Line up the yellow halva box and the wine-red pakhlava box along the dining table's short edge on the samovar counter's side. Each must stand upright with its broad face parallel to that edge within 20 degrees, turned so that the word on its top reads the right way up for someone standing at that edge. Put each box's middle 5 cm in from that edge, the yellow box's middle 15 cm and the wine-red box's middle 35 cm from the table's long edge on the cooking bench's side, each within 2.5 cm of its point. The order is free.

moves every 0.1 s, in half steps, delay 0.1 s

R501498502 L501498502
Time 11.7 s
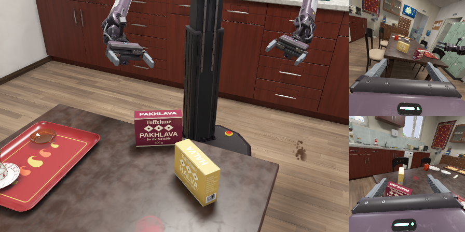C531 R470601496543507410413477457110e453565630 L602612545439507421422478558110e665561659

R503500501504500498500
R504502498507502497500
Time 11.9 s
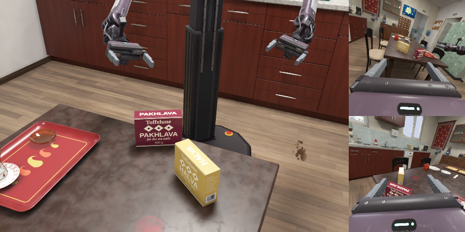C531 R470601496543508410413478456110e453565629 L602612545439507421422478558110e665561659

R506504495515504495500 L499500503
R510506493523508492500
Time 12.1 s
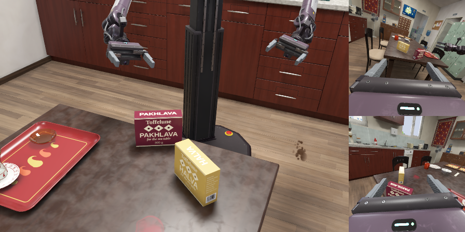C531 R471602495542512410412482457110e453565629 L602612545439507421422478558110e665561659

R513508490526510490500
R514512487531512490500
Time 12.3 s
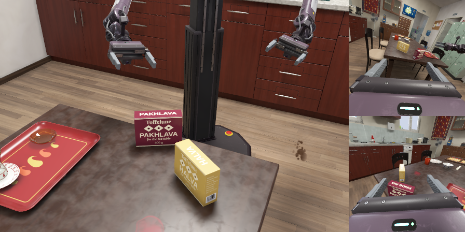C531 R472603494539520410410490459110e453565629 L602612545439507421422478558110e665561659

R514512487532514489500
R514510487531516490500
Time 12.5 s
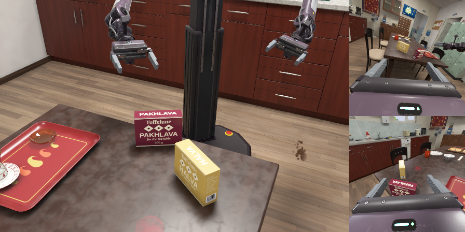C531 R474605492535529411407498463110e452565628 L602612545439507421422478558110e665561659

R515510489531518490500
R515512489530518488500
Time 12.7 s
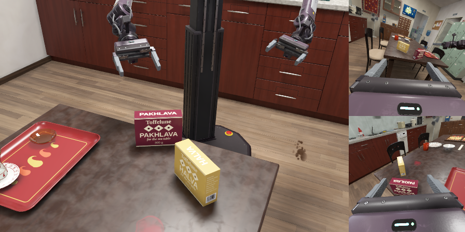C531 R476606491531538413405506469110e452566626 L602612545439507421422478558110e665561659

R515510489528520489500
R513512490529522491500
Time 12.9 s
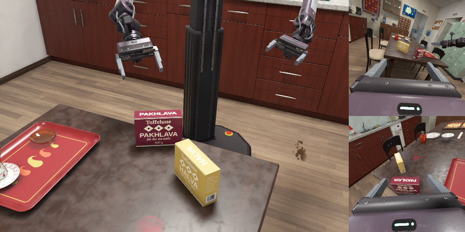C531 R477607489526546415403513478110e451568623 L602612545439507421422478558110e665561659

R513512490527522492500
R513510490525524493500
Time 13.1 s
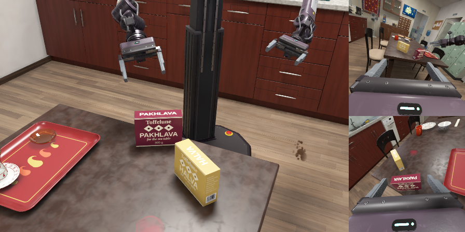C531 R479609488520555419402518488110e450569619 L602612545439507421422478558110e665561659

R513510490525526493500
R513510490523526493500
